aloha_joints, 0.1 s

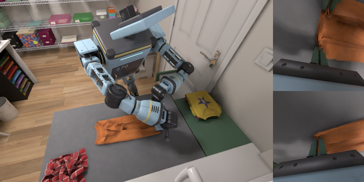R joints 113 2 -111 51 -68 82 66, 552 -36 778, -29 -1 -96, -33 -94 11, 6. L joints 93 20 -85 105 64 -83 64, 435 3 776, 5 -15 -99, -34 -93 13, 4. Torso joints 386. Base. Camera 804 -367 1553, -58 37 -73, 53 85 0
[1.625, 0.348, -1.479, 1.830, 1.117, -1.453, 1.112, 0.03, 1.978, 0.029, -1.940, 0.895, -1.189, 1.430, 1.155, 0.05, 0.386, 0.000, 0.000, 0.000]

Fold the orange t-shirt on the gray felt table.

[1.625, 0.345, -1.480, 1.826, 1.116, -1.452, 1.110, 0.01, 1.975, 0.029, -1.942, 0.893, -1.190, 1.430, 1.153, 0.07, 0.386, 0.000, 0.000, 0.000]
